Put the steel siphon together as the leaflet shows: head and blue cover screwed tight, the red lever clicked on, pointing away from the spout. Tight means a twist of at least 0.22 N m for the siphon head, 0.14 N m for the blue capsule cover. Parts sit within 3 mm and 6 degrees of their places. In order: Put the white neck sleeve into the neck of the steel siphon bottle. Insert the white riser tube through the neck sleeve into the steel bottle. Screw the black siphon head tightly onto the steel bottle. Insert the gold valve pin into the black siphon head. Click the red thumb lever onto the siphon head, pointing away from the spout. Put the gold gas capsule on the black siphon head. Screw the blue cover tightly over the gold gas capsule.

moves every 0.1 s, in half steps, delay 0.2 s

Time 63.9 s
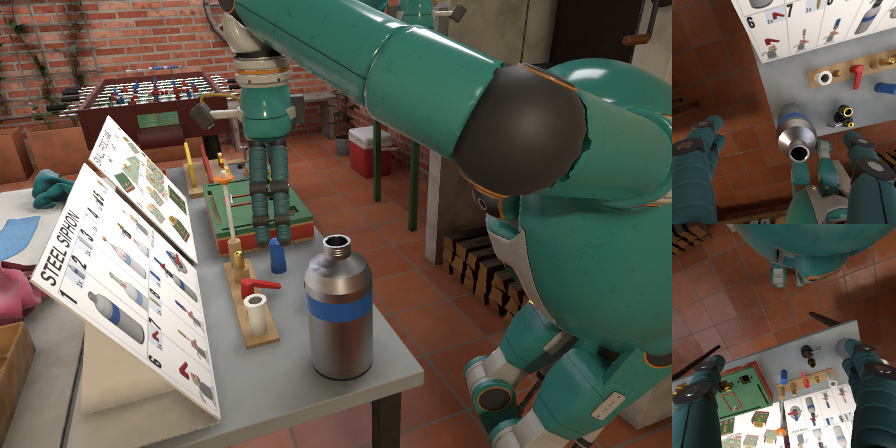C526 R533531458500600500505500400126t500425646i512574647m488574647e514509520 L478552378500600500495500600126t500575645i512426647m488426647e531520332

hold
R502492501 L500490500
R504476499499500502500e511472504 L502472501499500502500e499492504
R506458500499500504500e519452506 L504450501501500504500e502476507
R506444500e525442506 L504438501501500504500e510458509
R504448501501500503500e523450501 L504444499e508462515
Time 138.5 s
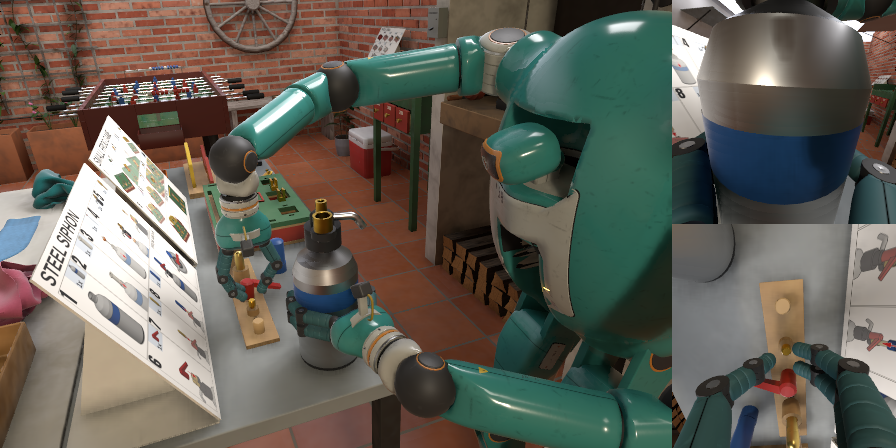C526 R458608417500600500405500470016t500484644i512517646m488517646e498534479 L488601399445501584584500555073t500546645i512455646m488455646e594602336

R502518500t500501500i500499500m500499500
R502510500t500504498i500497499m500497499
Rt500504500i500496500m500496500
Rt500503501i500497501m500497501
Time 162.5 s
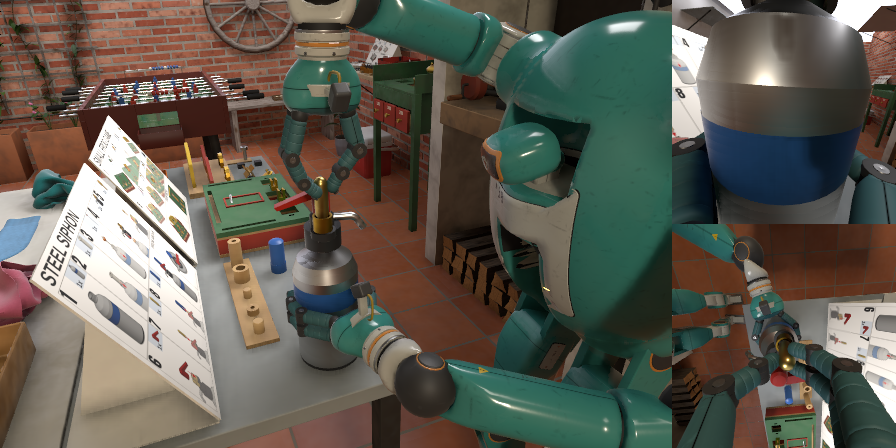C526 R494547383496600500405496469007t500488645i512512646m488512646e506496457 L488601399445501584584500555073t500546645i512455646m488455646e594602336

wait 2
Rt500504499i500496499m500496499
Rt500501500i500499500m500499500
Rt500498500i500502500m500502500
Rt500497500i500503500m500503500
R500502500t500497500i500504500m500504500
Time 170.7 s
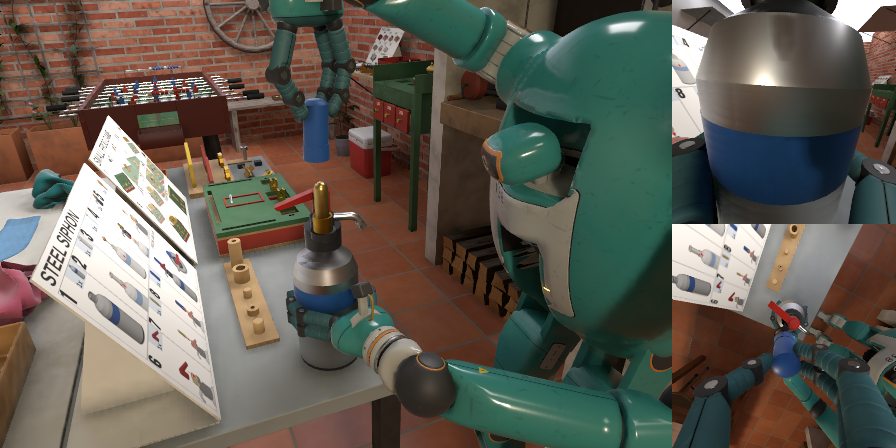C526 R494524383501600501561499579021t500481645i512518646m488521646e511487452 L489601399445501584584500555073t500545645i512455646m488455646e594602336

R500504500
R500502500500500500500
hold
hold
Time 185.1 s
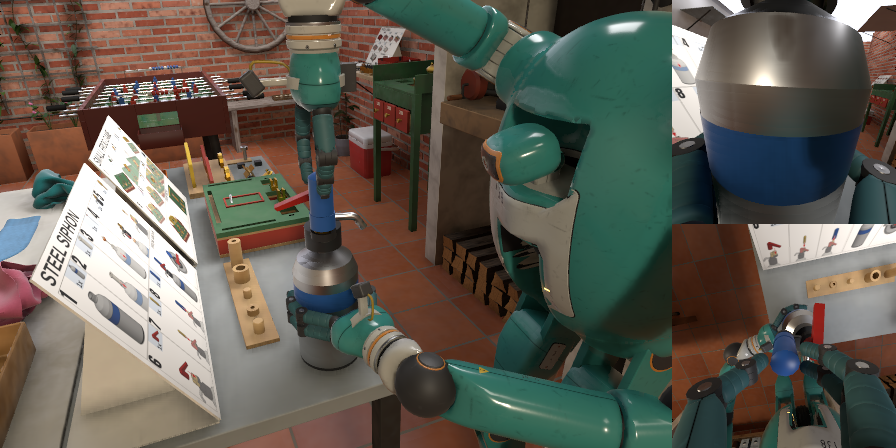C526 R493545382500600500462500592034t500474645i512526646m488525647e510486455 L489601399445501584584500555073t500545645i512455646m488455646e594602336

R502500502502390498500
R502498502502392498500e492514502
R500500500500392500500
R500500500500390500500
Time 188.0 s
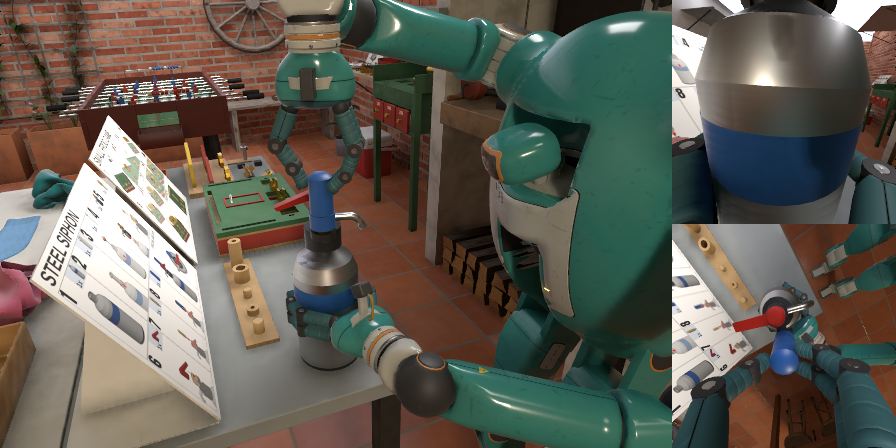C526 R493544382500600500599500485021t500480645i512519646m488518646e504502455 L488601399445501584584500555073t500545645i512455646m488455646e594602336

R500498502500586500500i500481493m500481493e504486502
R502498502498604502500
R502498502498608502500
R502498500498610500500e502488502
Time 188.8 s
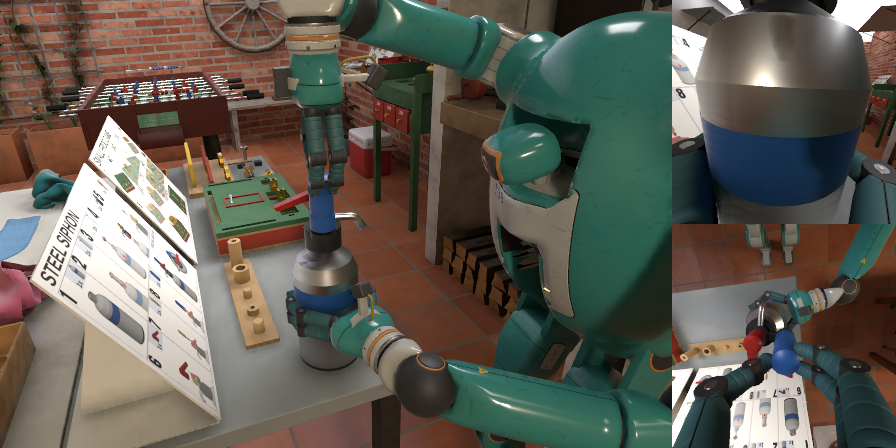C526 R493544383500600500507500400020t500481645i512519646m488518646e505499455 L488601399445501584584500555073t500545645i512455646m488455646e594602336

R502498500498608502500
R500498500498608500500e506484500
R500498500498610500500
R502498500498610500500
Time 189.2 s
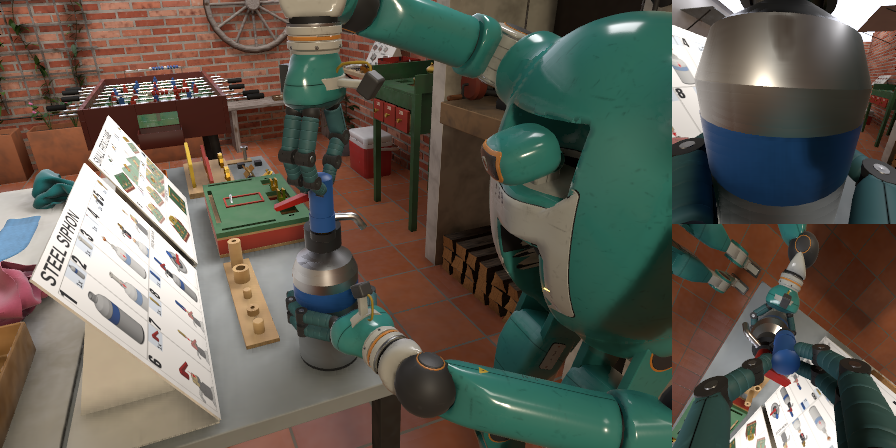C526 R493545383500600500432500426020t500481645i512519646m488518646e506495456 L488600399445501584584500555073t500545645i512455646m488455646e594602336

R502498500498610500500e508482500
R500498498498610500500
R500498498498610500500
R500500500498608500500e506482498
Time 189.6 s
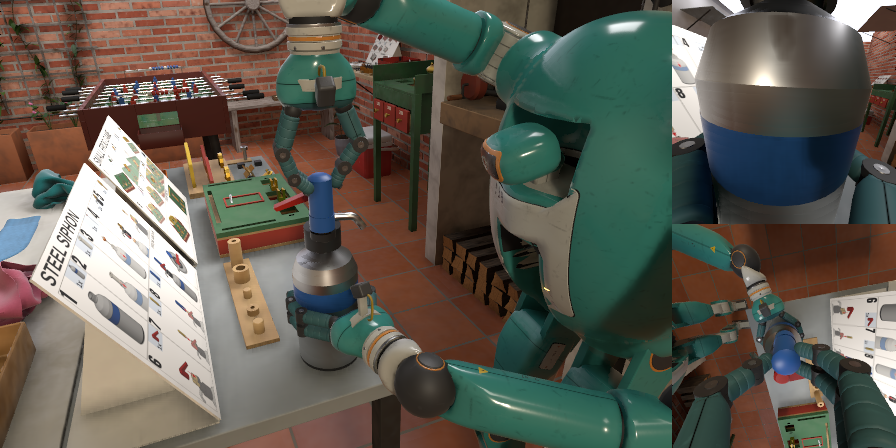C526 R493545382500600500400500500020t500481645i512519646m488518646e507492456 L488600399445501584584500555073t500545645i512455646m488455646e594602336

R500498500500608502500
R498498500500608502500
R498500500498608500500e510482498
R498498500498608500500t500523490i500482493m500481492
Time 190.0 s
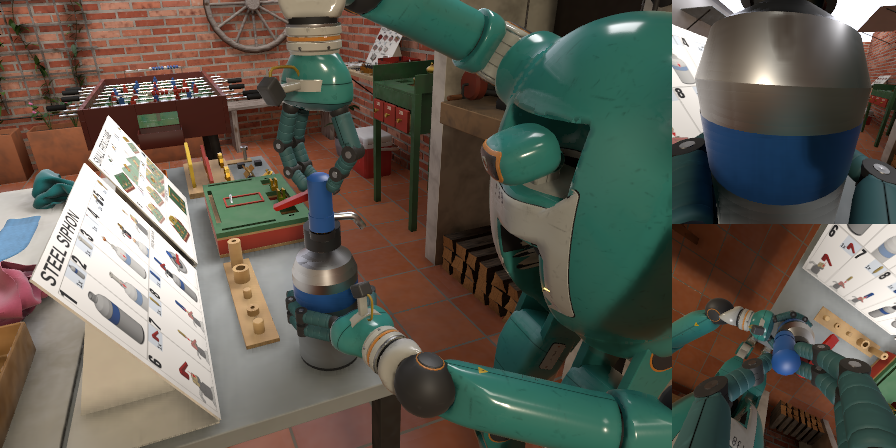C526 R493545382500600500431500573020t500481645i512519646m488518646e509489455 L488600399445501584584500555073t500545645i512455646m488455646e594602336

R500498500498602502500
R500500500500564502500
R500498500500524500500t500522490m500482492
hold
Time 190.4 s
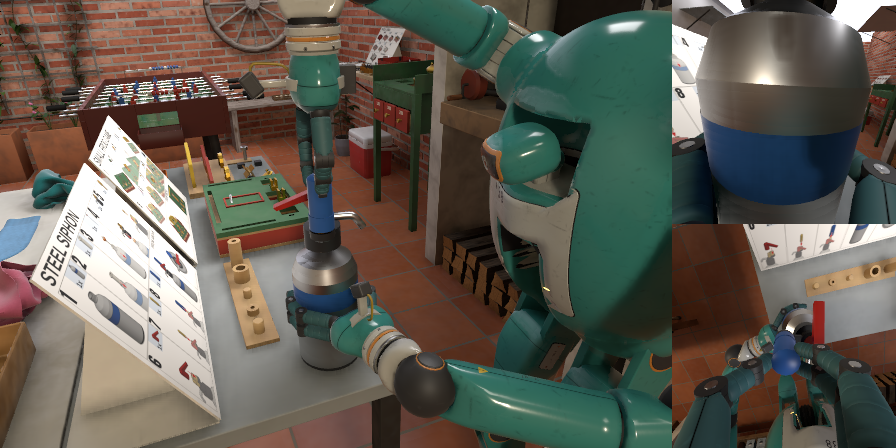C526 R493545382500600500492500600020t500481645i512519646m488518646e511486455 L488600399445501584584500555073t500545645i512455646m488455646e594602336

Rt500521491i500483494m500483493
Ri500483493
Rt500522491
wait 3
Rt500511496i500491497m500491497
Rt500500499i500499500m500499500
Rt500499500i500501500m500501500
R500498502t500498500i500503500m500503500
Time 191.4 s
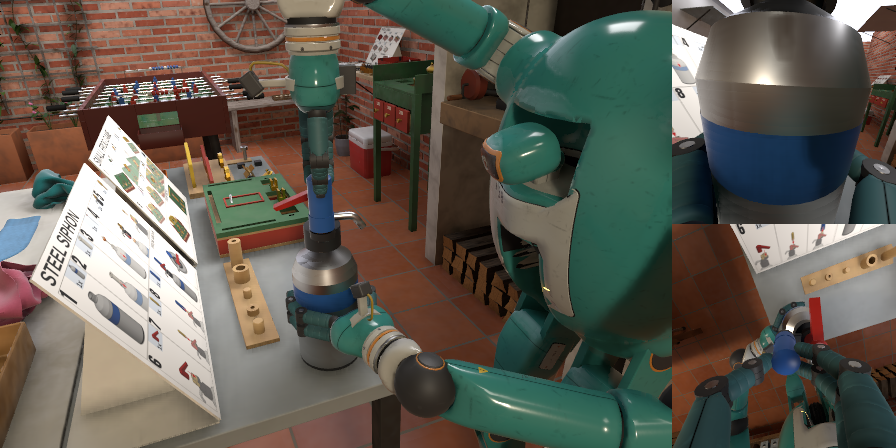C526 R493545382500600500494500600021t500481645i512519646m488518646e511486455 L488600399445501584584500555073t500545645i512455646m488455646e594602336

Rt500497500i500504500m500504500
Rt500496500i500505500m500505500
Rt500495500
Rm500503500
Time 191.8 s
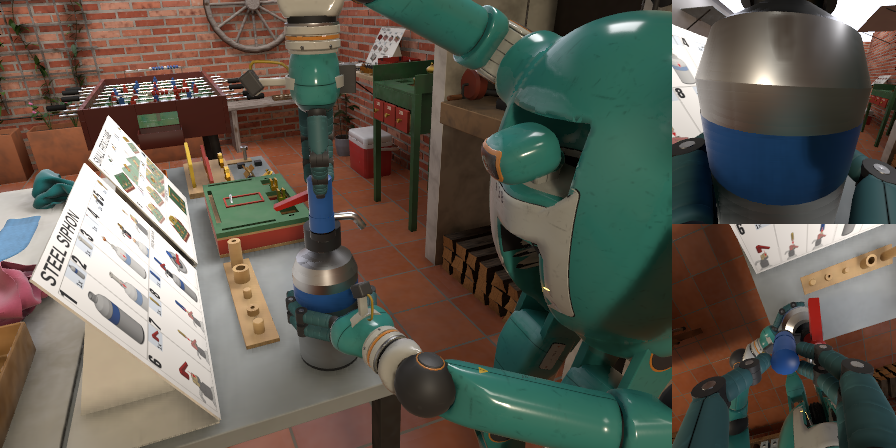C526 R493544382500600500494500600028t500477645i512522647m488522646e511485455 L489601399445501584584500555073t500545645i512455646m488455646e594602336

Rt500498500
hold
R502500500500476500500
R502500500500432500500e496506502
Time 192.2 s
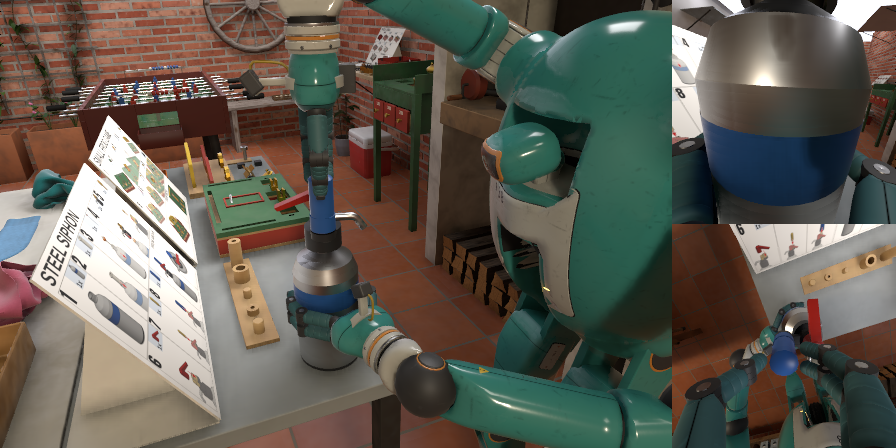C526 R493544382500600500494500600035t500473645i512525647m488525647e511486455 L489601399445501584584500555073t500545645i512455646m488455646e594602336

R502500500502402500500
R502498500502394500500
R502500500502392500500
R500500500502392500500e492514502
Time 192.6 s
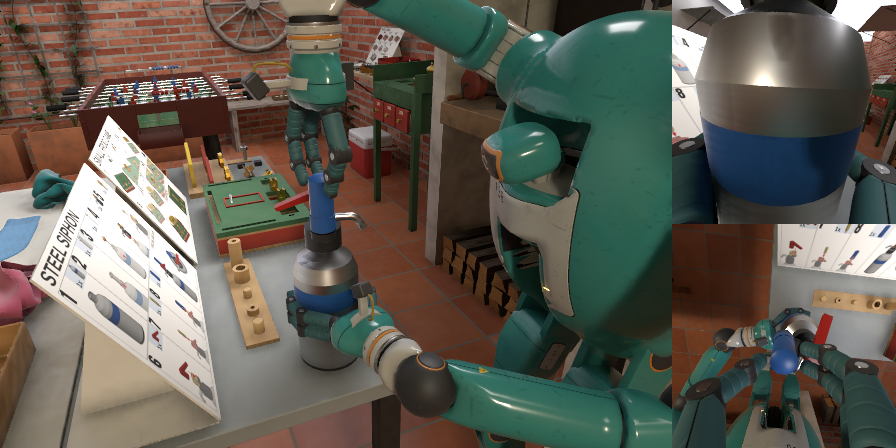C526 R494544382500600500436500576035t500473645i512525647m488525647e509488455 L489601399445501584584500555073t500545645i512455646m488455646e594602336

R500500502502390498500
R500500502502392498500
R500498502500392500500e492514502
R500500500500392500500
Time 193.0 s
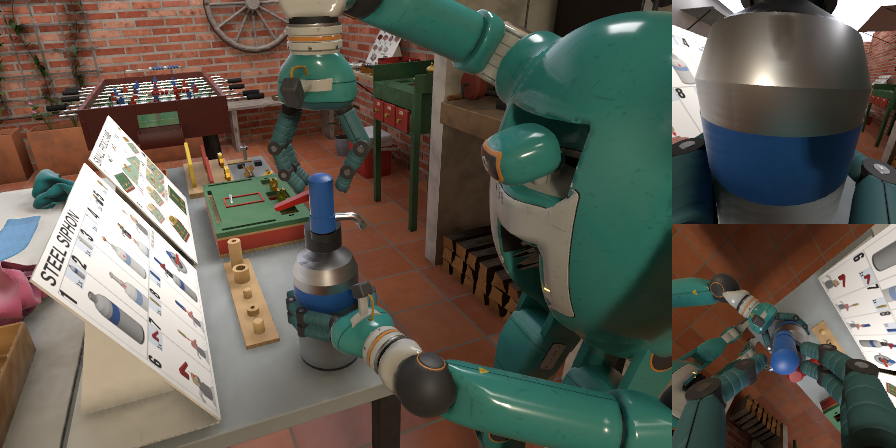C526 R493544383500600500400500505035t500473645i512525647m488525647e507492456 L489601399445501584584500555073t500545645i512455646m488455646e594602336

R500500500502392500500
R500502500502392500500e496514498
R500500500502392500500
R500500502502390500500
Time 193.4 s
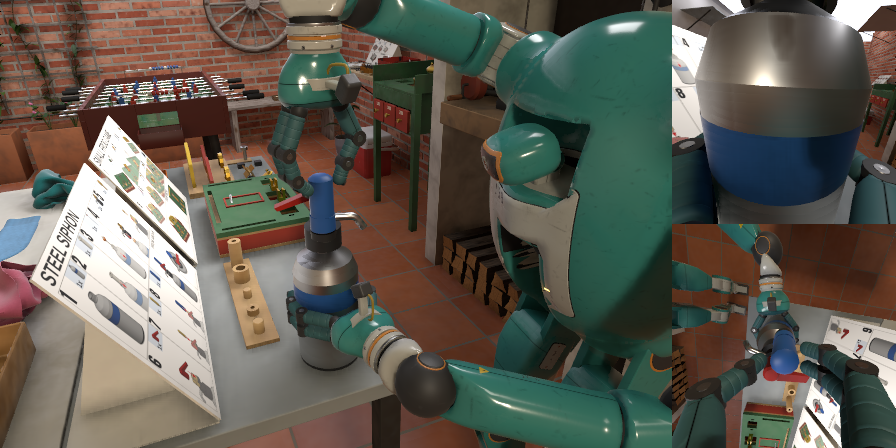C526 R493545382500600500427500431035t500473645i512525647m488525647e506495456 L489601399445501584584500555073t500545645i512455646m488455646e594602336

R500502500502392498500e496512498
R500500500502390498500
R500500500502390500500
R500500500502392500500
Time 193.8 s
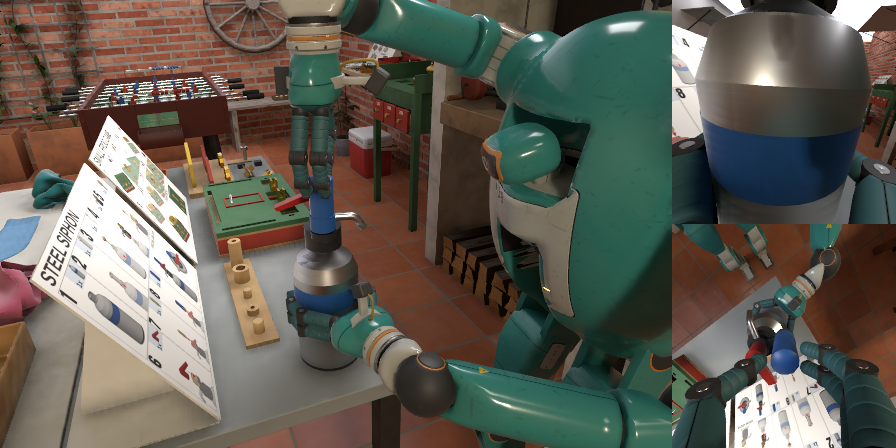C526 R493544383500600500502500400035t500473645i512525647m488525647e505498455 L489601399445501584584500555073t500545645i512455646m488455646e594602336

R500500500502392500500e498508498
R500500498500392500500
R498500500500392500500t500502500i500499500m500499500
R500500500502392500500t500507498i500494499m500494499
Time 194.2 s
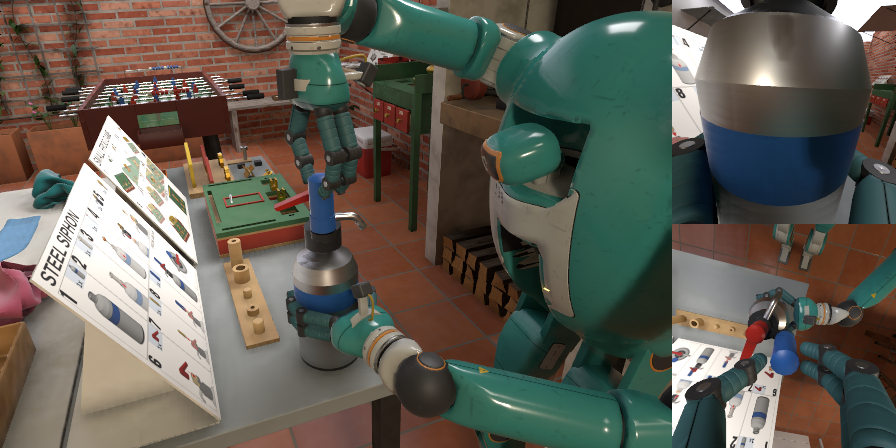C526 R493544383500600500573500432035t500473645i512525647m488525647e504501455 L489601399445501584584500555073t500545645i512455646m488455646e594602336

R500500500502416500500t500502500i500498500m500498500e502502496
R500500498500458500500t500508498i500493498m500493498
Rt500499501i500501500m500501500
hold
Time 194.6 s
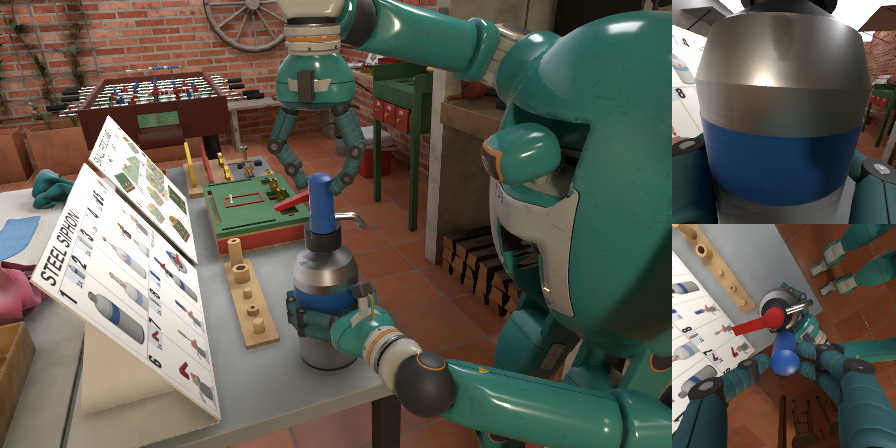C526 R493544382500600500599500484027t500477645i512522646m488522646e504502455 L488600399445501584584500555073t500545645i512455646m488455646e594602336

Rt500499501i500502501m500501501
Rt500509497i500493498m500493498
Rt500520492i500485495m500485495
Rt500525489i500480493m500481493
hold
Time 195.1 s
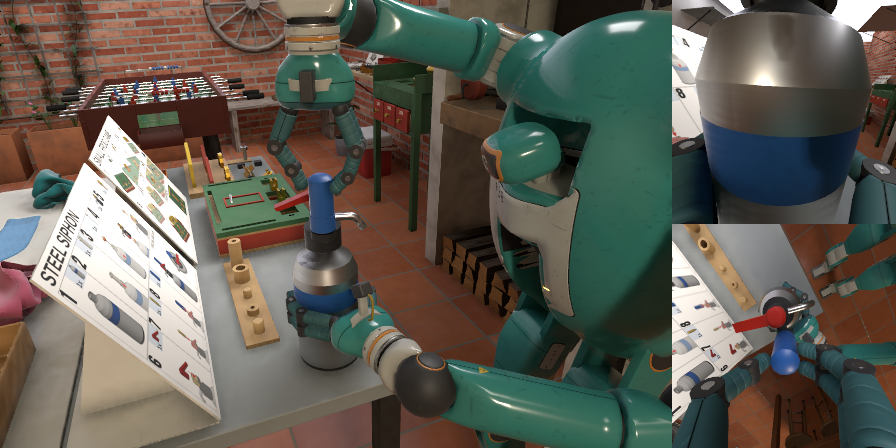C526 R493545382500600500599500485023t500479645i512520646m488520646e504502455 L489601399445501584584500555073t500545645i512455646m488455646e594602336

Rm500482494
R502498500500524500500i500482494
R502498502500568500500
R502498502500598500500
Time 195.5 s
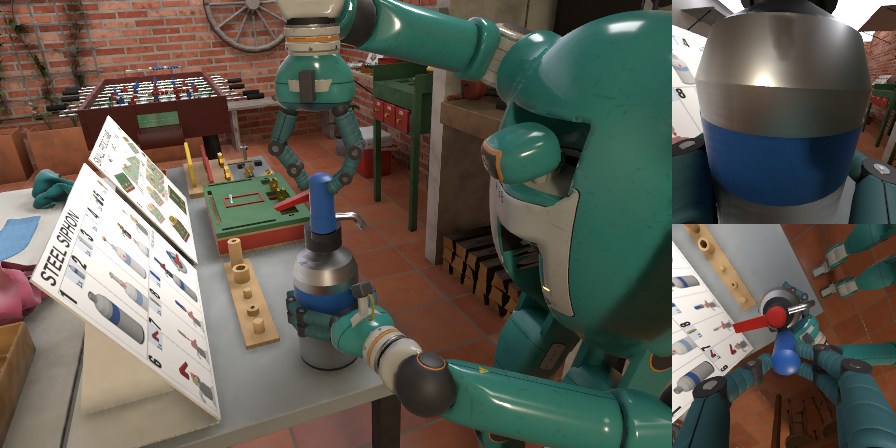C526 R493545382500600500598500482020t500481644i512519645m488518645e504502455 L489601399445501583583500555073t500545645i512455646m488455646e594602336

R500498502498608500500e502486504
R500500500498610502500
R502498500500612502500
R502498500500610500500e504486502
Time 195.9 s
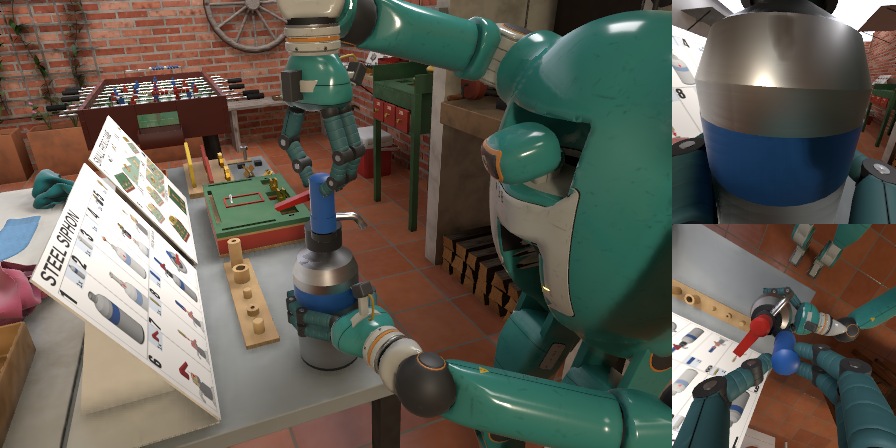C526 R493545383500600500562500422020t500481644i512518646m488518646e504500455 L489601399445501584584500555073t500545645i512455646m488455646e594602336

R502498500498610500500
R500498502498610500500
R502498500498610500500e506484502
R502498500500610502500
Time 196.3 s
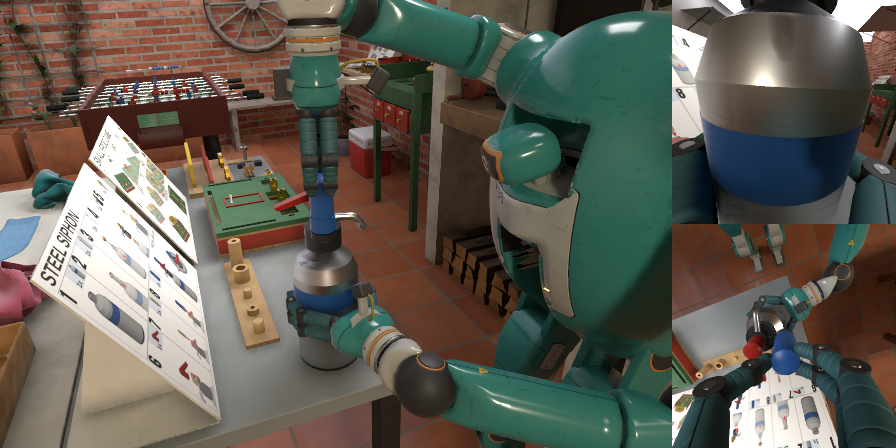C526 R493545383500600500484500401020t500481644i512518646m488518646e505498456 L489600399445501584584500555073t500545645i512455646m488455646e594602336

R502498500500610502500
R500500498498610500500e504484500
R500498500498610500500
R500498500498610500500
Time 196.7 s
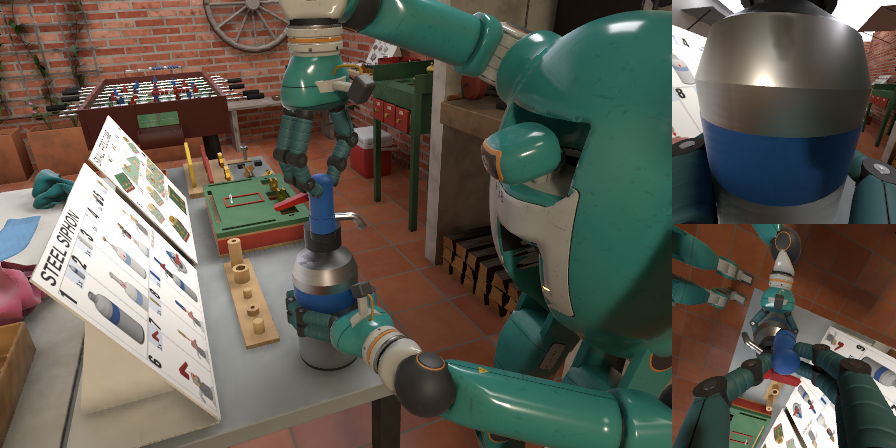C526 R494545383500600500417500444020t500481644i512518646m488518646e506494456 L488600399445501584584500555073t500545645i512455646m488455646e594602336

R500498500498610502500e508482500
R500498500498586502500
R500498500500540500500
hold
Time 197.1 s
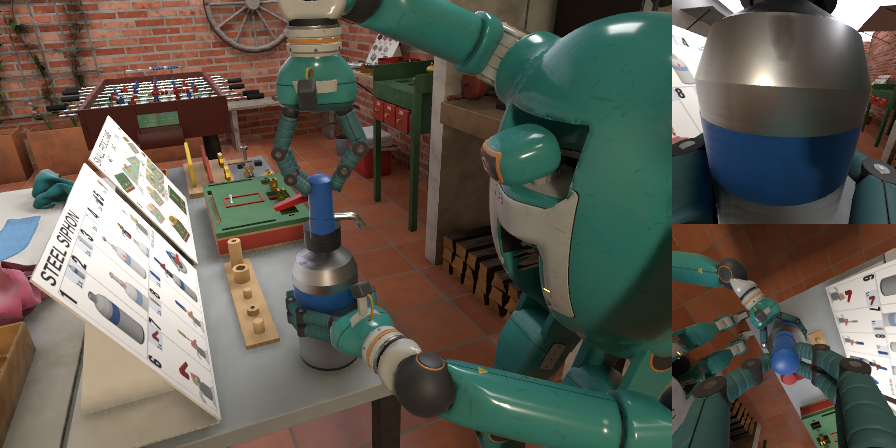C526 R493545382499600500402499522020t500481644i512518646m488518646e508491456 L488600399445501584584500555073t500545645i512455646m488455646e594602336

R500498500500502500500
hold
hold
R500498500500534500500
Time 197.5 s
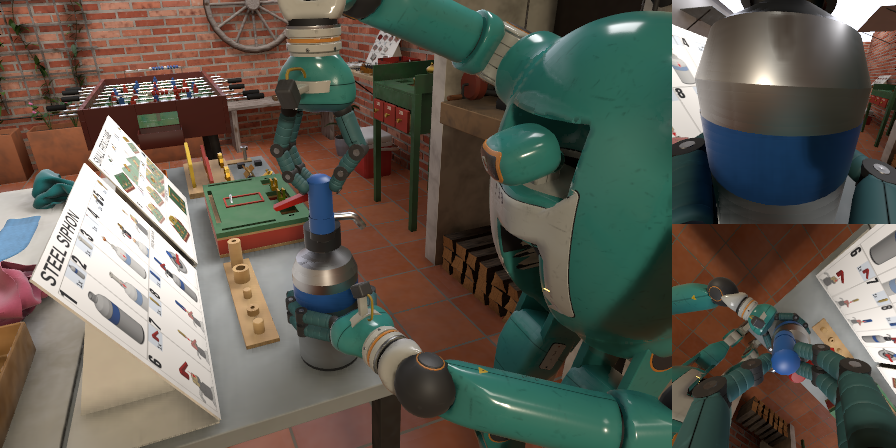C526 R493545382500600500405500532020t500481644i512518646m488518646e508491456 L488600399445501584584500555073t500545645i512455646m488455646e594602336

R500498500500566500500
R500498500498562500500e506486500
R500500500498544502500
R500498500500536500500
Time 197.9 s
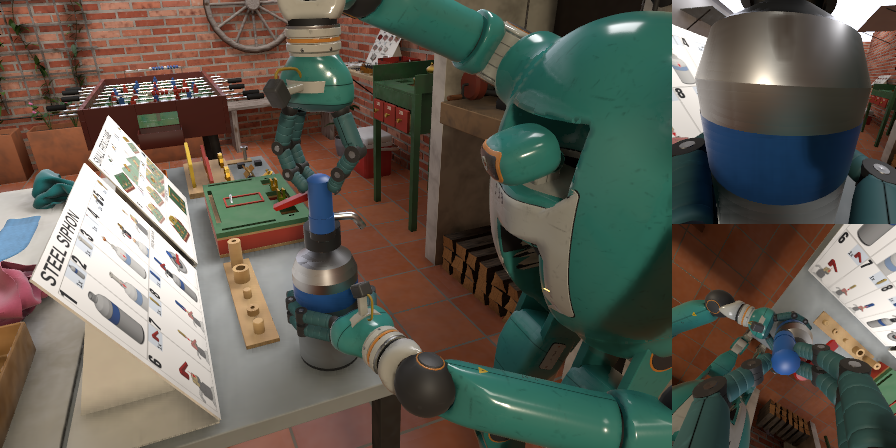C526 R493545382500600500419500558020t500481644i512518646m488518646e508490455 L488600399445501584584500555073t500545645i512455646m488455646e594602336

R500498500500534500500
R500500500500536500500
R500498500500534500500
R500498500500524500500
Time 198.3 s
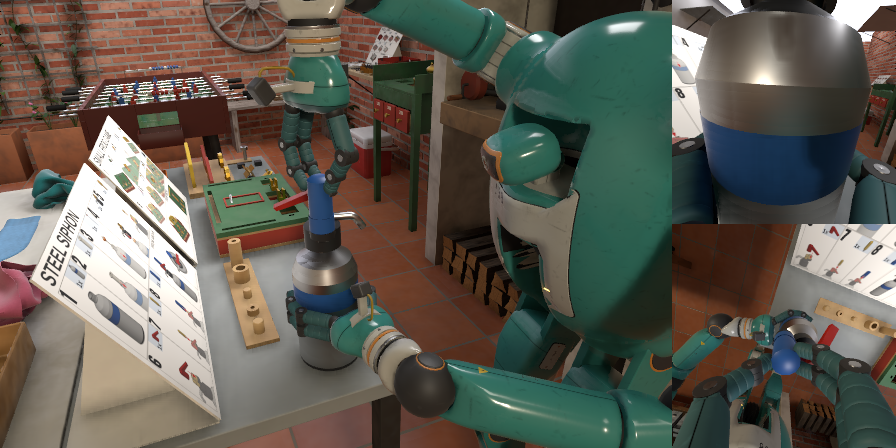C526 R493545382500600500438500578020t500481644i512518646m488518646e509489455 L488600399445501584584500555073t500545645i512455646m488455646e594602336

R502498500500516500500
R502498500500514500500
R500498500498512500500
R500500500500498500500 L500498500500500500500
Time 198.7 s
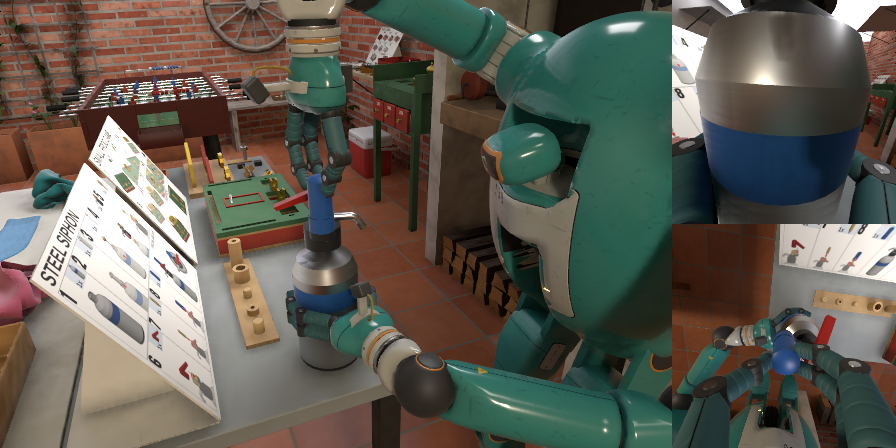C526 R493545382500600501452500588020t500481644i512518646m488518646e509488455 L489600399446501584584500554073t500545645i512455646m488455646e594602336

hold
hold
hold
hold
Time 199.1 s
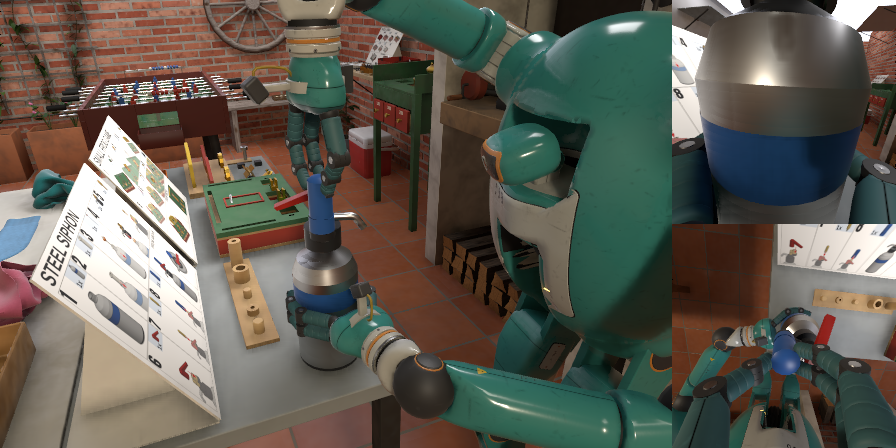C526 R493545382500600501452500588020t500481644i512518646m488518646e509488455 L489601399446501584584500554073t500545645i512455646m488455646e594602336

Rt500518493i500485495m500486495 L500500500t500479499i500520498m500520498
Rt500507497i500494498m500495498 Lt500492500i500508500m500508500
Rt500499500i500501500m500501500 Lt500501500i500499500m500499500
Rt500498500i500502500m500502500 Lt500501500i500498500m500498500
Rt500498500i500503500m500503500 Lt500502500i500497500m500497500
Rt500498500i500503500m500503500 Lt500503500i500497500m500497500
Li500497500m500497500
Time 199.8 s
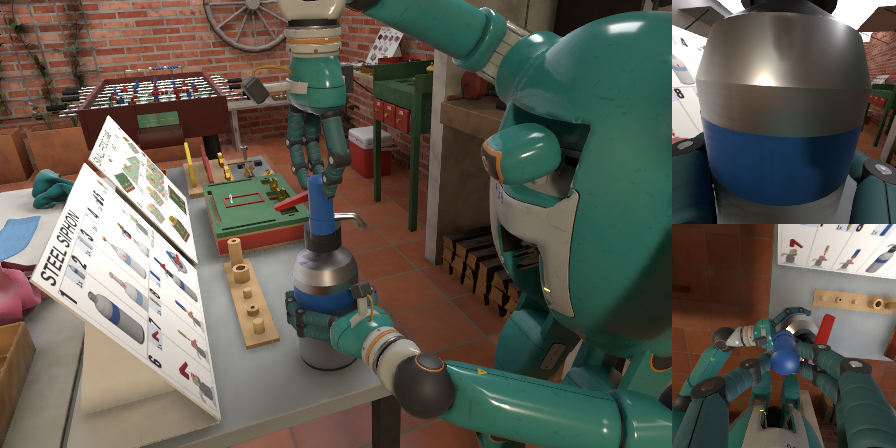C526 R493545382500600501452500588024t500478645i512520646m488520646e509488455 L489600399446501584584500554079t500548645i512453646m488453646e594602336

Lt500502500
Li500499500m500499500
Ri500501500m500501500
R500496500t500499500m500502500 Lt500502500i500498500m500498500
R500484500i500502500 L502500498t500503500i500497500m500497500
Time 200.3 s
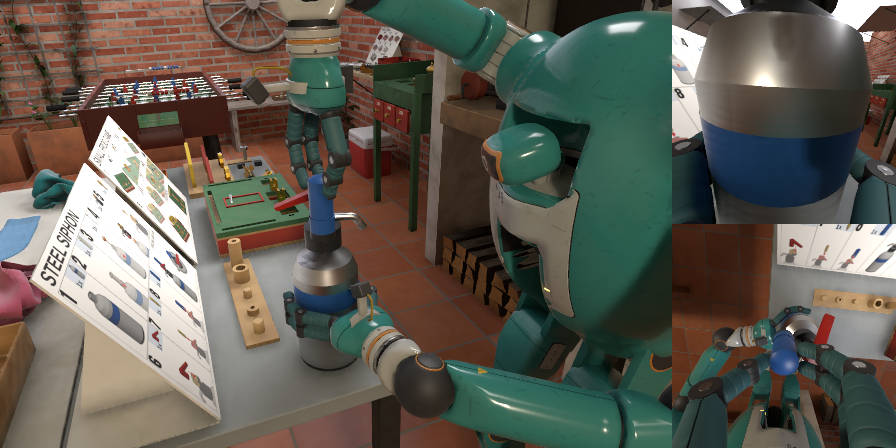C526 R493545382500600501452500588029t500476645i512523646m488522646e509488455 L488601399446501584584500554084t500551645i512450646m488450646e594602336

R500468502t500497501i500503501m500503501 L504500496
R500448512 L504498496t500504500i500496500m500496500
R497436528t500495500i500504500m500504500 L502500496t500502500i500498500m500498500
R495452552t500496500i500504500m500504500 L502500496t500506500i500494500m500494500
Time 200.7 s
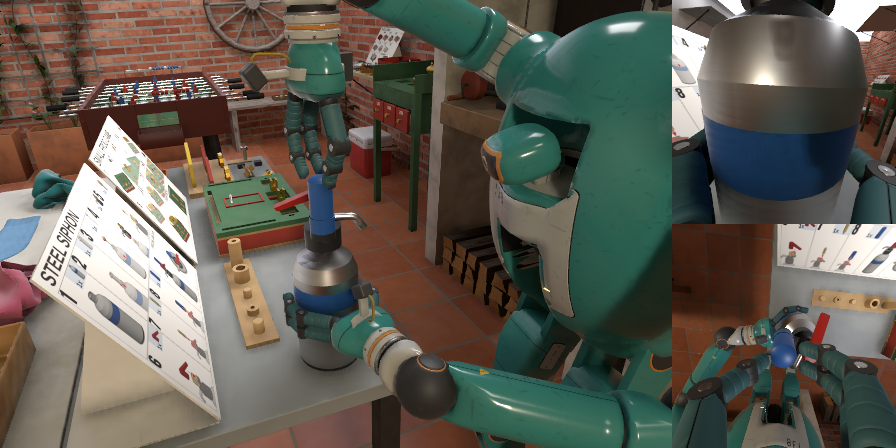C526 R493539383500600500452500588034t500474645i512525647m488525647e510486456 L489600398446501584584500554090t500554645i512447646m488447646e595602335

R492482572i500503500m500503500 L504500496t500501500i500499500m500499500
R490498580t500496500i500504500m500505500e492490578 L504500496t500507500i500493500m500493500
R490500580e496490578 L502500494t500501500i500499500m500499500
R492500578t500494500i500506500m500505500 L508498488t500507500i500493500m500493500
